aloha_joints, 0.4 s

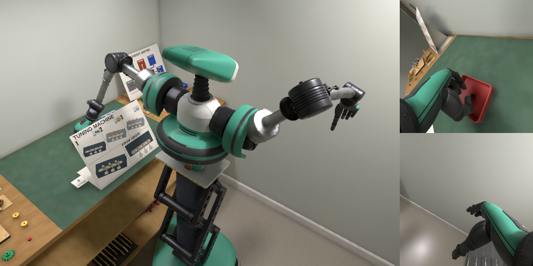R joints 15 147 -28 112 -28 35 163, 391 -450 419, 0 0 -100, 100 0 0, 96, tips 15 -12 123, 21 106 124, 4 106 125, -13 107 122, -28 104 102. L joints -16 106 -86 82 114 -24 133, -128 718 34, -1 0 -100, 94 -35 -1, 8, tips 18 -30 107, 18 -64 108, 7 -43 74, -10 -40 66, -21 -39 60. Torso joints 401. Base. Camera -746 -526 1092, 64 44 -62, 60 -80 5
[-0.280, 1.846, -1.507, 1.440, 1.993, -0.426, 2.328, 0.08, 0.018, -0.030, 0.107, 0.018, -0.064, 0.108, 0.007, -0.043, 0.074, -0.010, -0.040, 0.066, -0.021, -0.039, 0.060, 0.269, 2.565, -0.495, 1.956, -0.483, 0.609, 2.849, 1.00, 0.015, -0.012, 0.123, 0.021, 0.106, 0.124, 0.004, 0.106, 0.125, -0.013, 0.107, 0.122, -0.028, 0.104, 0.102, 0.401, 0.000, 0.000, 0.000]

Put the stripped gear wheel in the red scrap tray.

[-0.201, 2.069, -1.569, 1.591, 2.101, -0.470, 2.183, 0.09, 0.018, -0.030, 0.107, 0.018, -0.064, 0.108, 0.006, -0.044, 0.073, -0.010, -0.040, 0.066, -0.022, -0.039, 0.059, 0.269, 2.566, -0.495, 1.956, -0.483, 0.609, 2.849, 1.00, 0.015, -0.012, 0.123, 0.021, 0.106, 0.124, 0.004, 0.106, 0.125, -0.013, 0.107, 0.122, -0.028, 0.104, 0.102, 0.401, 0.000, 0.000, 0.000]
